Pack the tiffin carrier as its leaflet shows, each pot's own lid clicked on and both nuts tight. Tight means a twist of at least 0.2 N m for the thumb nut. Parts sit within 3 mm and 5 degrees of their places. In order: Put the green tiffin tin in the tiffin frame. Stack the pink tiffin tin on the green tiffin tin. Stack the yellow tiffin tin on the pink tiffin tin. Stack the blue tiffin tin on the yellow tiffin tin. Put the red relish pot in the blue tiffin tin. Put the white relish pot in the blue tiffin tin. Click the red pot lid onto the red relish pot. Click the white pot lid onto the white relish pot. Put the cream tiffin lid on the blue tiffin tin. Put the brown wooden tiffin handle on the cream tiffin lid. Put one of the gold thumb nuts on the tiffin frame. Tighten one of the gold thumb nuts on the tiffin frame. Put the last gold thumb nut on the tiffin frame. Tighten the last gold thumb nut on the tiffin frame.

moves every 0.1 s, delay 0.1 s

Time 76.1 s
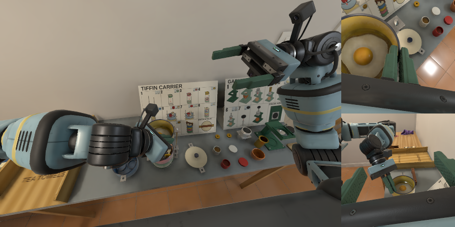C545 R525532319402513486484484597110e604586287 L494589307552570548568499427005e389557283 E493545

L500533500e499520496
L500539500e499526494
L500537500e499525493
L500522499e500515495
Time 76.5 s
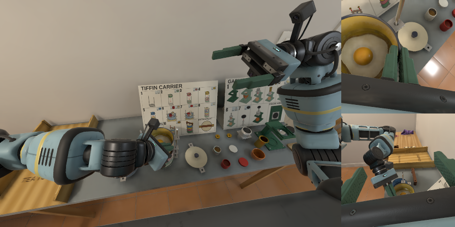C545 R525532319402513486484484597110e604586287 L494605307552570549568500427005e389566281 E493545

L500508499e499505498
hold
hold
L500504500
L499508500
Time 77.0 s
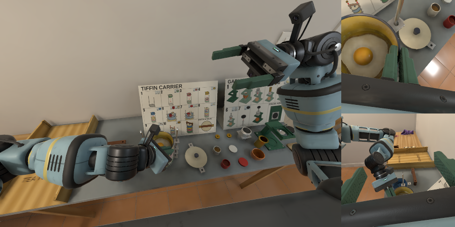C545 R525532319402513486484484597110e604586287 L494609308552570549568500427005e389570280 E493545

L499508500
L500505501
L500503500
hold
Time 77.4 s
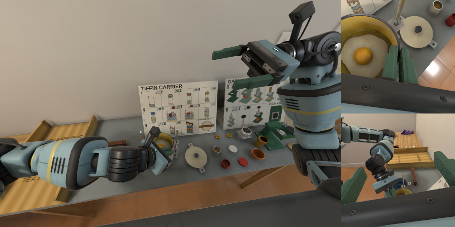C545 R525533319402513486484484597110e604586287 L494612308552570549568500427005e389572279 E493545

hold
L500499500500500499500
hold
L500500500
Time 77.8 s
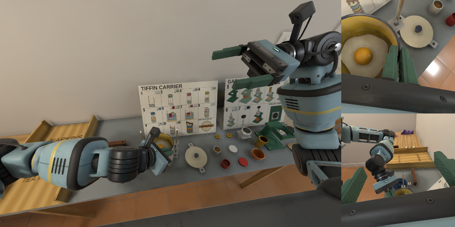C545 R525532319402513486484484597110e604586287 L494612308552570549568499427005e388572279 E493545

L500501500500500500512
hold
L500500500
hold
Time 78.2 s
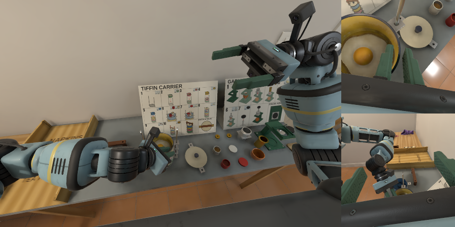C545 R525532319402513486484484597110e604586287 L494612308553570549568499427017e388573278 E493545

L499498499
L495492496
L490484492
L485472488500498500500e488481498
